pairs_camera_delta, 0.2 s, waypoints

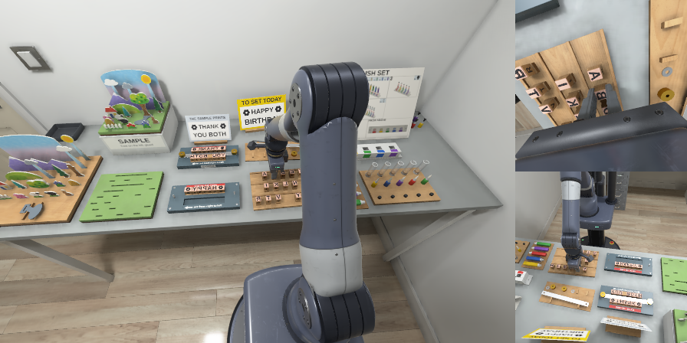R 62 7 827, 0 62 78, -10 -78 62, 19. Base. Camera 685, 0 -62 -78

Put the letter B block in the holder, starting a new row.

position x=-1 y=-14 z=-19 grip=-19
